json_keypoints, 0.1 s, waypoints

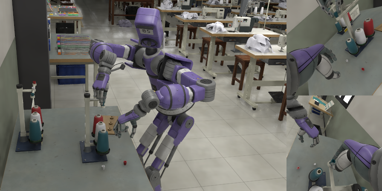R 508 220 332, -1 3 -100, 75 66 1, 3, tips 15 34 124, 16 59 125, 7 45 63, -10 43 56. L 470 389 223, 0 0 -100, -81 59 0, 41, tips 15 -19 124, 24 -75 125, 6 -75 125, -10 -41 66. Base. Camera 1189 1596 985, -52 -77 -37, -84 53 6
{"right": {"points": [508.9, 216.7, 451.8, 499.5, 212.5, 331.7, 516.7, 227.5, 332.0], "thumb": [15.1, 34.0, 123.8], "index": [15.7, 59.2, 125.1], "middle": [6.6, 44.6, 62.9], "ring": [-10.1, 43.1, 56.0]}, "left": {"points": [470.1, 389.9, 342.7, 445.2, 407.4, 222.7, 494.3, 371.4, 222.7], "thumb": [14.8, -18.9, 124.3], "index": [23.9, -74.7, 125.3], "middle": [6.1, -74.9, 125.4], "ring": [-9.8, -40.6, 66.3]}, "base": [0.0, 0.0, 0.000]}

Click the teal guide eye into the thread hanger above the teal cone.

{"right": {"points": [509.2, 217.1, 447.0, 500.6, 213.4, 327.0, 515.6, 226.6, 327.2], "thumb": [17.2, 47.7, 120.0], "index": [17.7, 47.1, 121.1], "middle": [6.6, 44.6, 62.7], "ring": [-10.0, 43.2, 56.1]}, "left": {"points": [470.6, 389.9, 342.9, 445.9, 407.6, 222.9, 494.8, 371.4, 222.9], "thumb": [14.7, -19.1, 124.3], "index": [24.0, -74.5, 124.9], "middle": [6.1, -75.0, 125.4], "ring": [-9.8, -40.6, 66.4]}, "base": [0.2, -0.1, -0.001]}
